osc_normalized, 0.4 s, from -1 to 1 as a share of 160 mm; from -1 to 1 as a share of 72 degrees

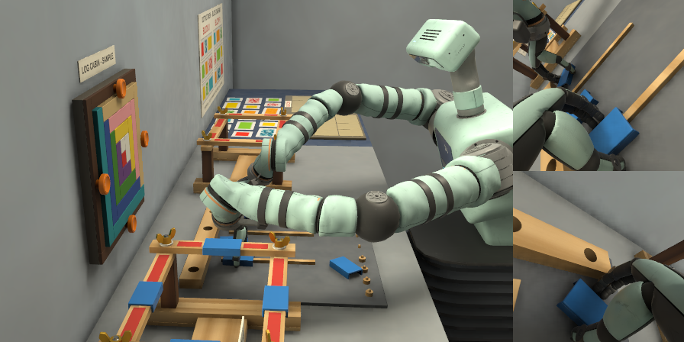R 652 50 24, 0 0 -100, 81 -59 0, 48, tips 13 9 105, 18 70 106, 3 69 105. L 632 273 24, 0 0 -100, 4 100 0, 48, tips 12 -9 104, 18 -69 105, 3 -69 105. Base. Camera 496 1414 625, 8 -94 -33, -100 -8 0

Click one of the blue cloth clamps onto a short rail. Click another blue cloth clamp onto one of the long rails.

[-0.001, 0.002, -0.002, 0.000, 0.000, 0.000, 0.02, 0.003, 0.055, -0.006, 0.000, -0.033, 0.000, 0.000, -0.022, -0.003, 0.000, 0.000, 0.000, 0.000, 0.000, 0.000, 0.21, 0.006, -0.039, 0.000, 0.000, 0.058, 0.000, 0.000, 0.061, 0.000, 0.000, 0.000, 0.000]
